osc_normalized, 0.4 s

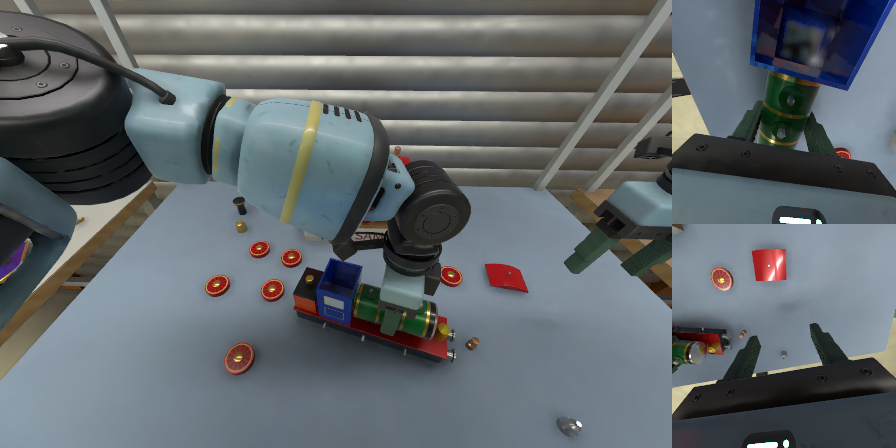R 442 -363 180, 0 1 -100, 0 -100 -1, 70. L 414 -78 82, -8 2 -100, 96 -27 -8, 54. Base. Camera 223 3 448, 73 3 -69, 4 -100 0

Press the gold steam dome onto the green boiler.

[0.000, 0.000, 0.000, 0.000, 0.000, 0.000, -0.28, 0.001, -0.001, -0.014, -0.005, 0.002, 0.000, -0.27, 0.000, 0.000, 0.000]
